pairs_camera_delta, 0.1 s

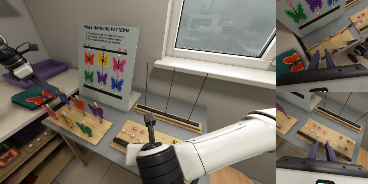R 41 209 420, 3 34 94, 100 4 -5, 30. L -418 0 555, 23 63 74, 69 44 -58, 23. Base. Camera 1248, 0 -80 -60

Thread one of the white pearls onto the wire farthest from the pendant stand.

R: position x=+0 y=+0 z=+0 | L: position x=-10 y=+0 z=+5 rotation rx=+0.2 ry=-0.5 rz=-0.1 | base forward=+0 left=+0 turn_left=+0.0
